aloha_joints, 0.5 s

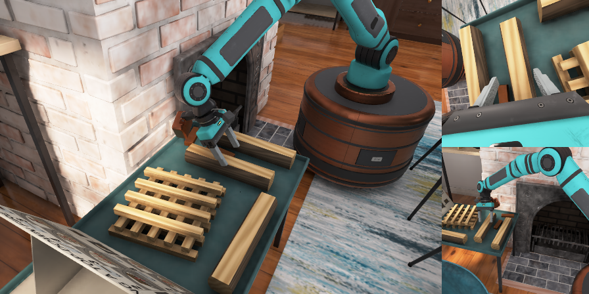R joints 5 49 76 22 77 57, 949 -1 527, -29 39 -87, 92 35 -15, 74. Base. Camera 1478 505 1100, -56 -57 -60, -73 68 3
[0.090, 0.847, 1.327, 0.379, 1.335, 0.996, 0.67, 0.000, 0.000, 0.000]

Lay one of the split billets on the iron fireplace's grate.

[0.090, 0.891, 1.334, 0.384, 1.287, 0.977, 0.67, 0.000, 0.000, 0.000]
